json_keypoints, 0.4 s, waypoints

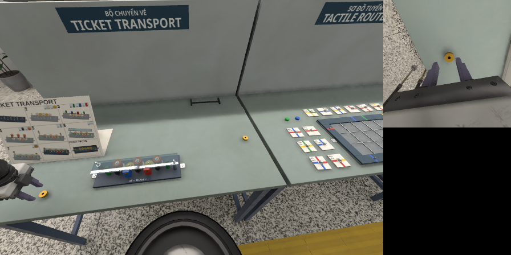R 550 570 876, 1 -1 -100, 100 0 1, 42. Base. Camera 250 -10 1472, 69 -9 -72, -12 -99 0
{"arm": {"points": [548.6, 571.2, 996.2, 518.9, 570.5, 875.9, 580.4, 570.3, 876.4]}, "base": [0.0, 0.0, 0.000]}

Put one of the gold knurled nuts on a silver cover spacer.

{"arm": {"points": [557.0, 570.7, 958.2, 527.2, 570.5, 837.9, 588.8, 570.4, 838.4]}, "base": [0.2, 0.0, 0.000]}
